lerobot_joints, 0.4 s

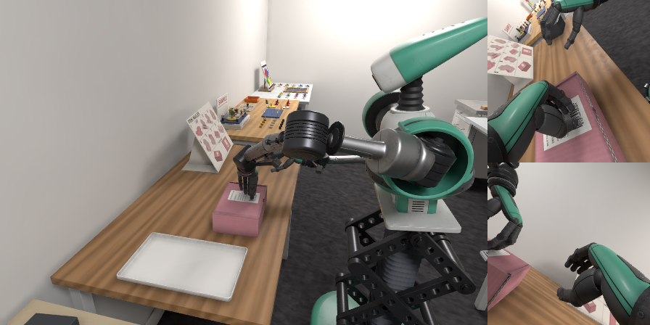R joints -23 38 -1 128 103 10 -72, 475 -219 913, 82 20 -54, 52 12 84, 42, tips 15 18 125, 21 75 125, 4 75 125, -12 76 122, -28 77 110. L joints 114 21 -129 87 -35 31 127, 507 -18 873, -1 0 -100, -14 99 0, 14, tips 16 -32 125, 21 -61 126, 4 -62 125, -12 -62 121, -28 -65 109. Torso joints 242. Base. Camera 294 954 1437, 23 -89 -40, -97 -25 1
{"right_j1.pos": -22.5, "right_j2.pos": 38.1, "right_j3.pos": -1.1, "right_j4.pos": 128.3, "right_j5.pos": 103.3, "right_j6.pos": 10.1, "right_j7.pos": -71.6, "right_grip.pos": 43, "right_thumb_x.pos": 14.7, "right_thumb_y.pos": 18.4, "right_thumb_z.pos": 124.7, "right_index_x.pos": 21.0, "right_index_y.pos": 75.2, "right_index_z.pos": 125.5, "right_middle_x.pos": 4.0, "right_middle_y.pos": 74.8, "right_middle_z.pos": 125.2, "right_ring_x.pos": -12.3, "right_ring_y.pos": 75.7, "right_ring_z.pos": 121.8, "right_little_x.pos": -27.8, "right_little_y.pos": 77.3, "right_little_z.pos": 109.6, "left_j1.pos": 114.4, "left_j2.pos": 21.0, "left_j3.pos": -129.4, "left_j4.pos": 86.6, "left_j5.pos": -35.0, "left_j6.pos": 30.7, "left_j7.pos": 127.2, "left_grip.pos": 14, "left_thumb_x.pos": 15.6, "left_thumb_y.pos": -32.4, "left_thumb_z.pos": 124.5, "left_index_x.pos": 20.7, "left_index_y.pos": -60.9, "left_index_z.pos": 125.7, "left_middle_x.pos": 3.9, "left_middle_y.pos": -61.6, "left_middle_z.pos": 125.1, "left_ring_x.pos": -12.3, "left_ring_y.pos": -62.4, "left_ring_z.pos": 121.5, "left_little_x.pos": -27.7, "left_little_y.pos": -65.0, "left_little_z.pos": 109.1, "t1.pos": 242.2, "forward.pos": 0.0, "left.pos": 0.0, "turn_left.pos": 0.0}

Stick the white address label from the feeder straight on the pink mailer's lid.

{"right_j1.pos": -22.6, "right_j2.pos": 38.2, "right_j3.pos": -1.2, "right_j4.pos": 128.4, "right_j5.pos": 103.4, "right_j6.pos": 10.3, "right_j7.pos": -71.7, "right_grip.pos": 43, "right_thumb_x.pos": 14.8, "right_thumb_y.pos": 18.1, "right_thumb_z.pos": 124.7, "right_index_x.pos": 21.0, "right_index_y.pos": 75.2, "right_index_z.pos": 125.4, "right_middle_x.pos": 4.1, "right_middle_y.pos": 74.9, "right_middle_z.pos": 125.1, "right_ring_x.pos": -12.3, "right_ring_y.pos": 75.8, "right_ring_z.pos": 121.8, "right_little_x.pos": -27.8, "right_little_y.pos": 77.5, "right_little_z.pos": 109.6, "left_j1.pos": 121.1, "left_j2.pos": 24.2, "left_j3.pos": -129.5, "left_j4.pos": 90.7, "left_j5.pos": -34.2, "left_j6.pos": 34.5, "left_j7.pos": 129.4, "left_grip.pos": 21, "left_thumb_x.pos": 15.7, "left_thumb_y.pos": -29.4, "left_thumb_z.pos": 124.4, "left_index_x.pos": 20.7, "left_index_y.pos": -64.9, "left_index_z.pos": 125.7, "left_middle_x.pos": 3.6, "left_middle_y.pos": -67.1, "left_middle_z.pos": 126.4, "left_ring_x.pos": -12.3, "left_ring_y.pos": -65.4, "left_ring_z.pos": 121.5, "left_little_x.pos": -27.7, "left_little_y.pos": -67.0, "left_little_z.pos": 109.1, "t1.pos": 242.0, "forward.pos": 0.0, "left.pos": 0.0, "turn_left.pos": 0.0}
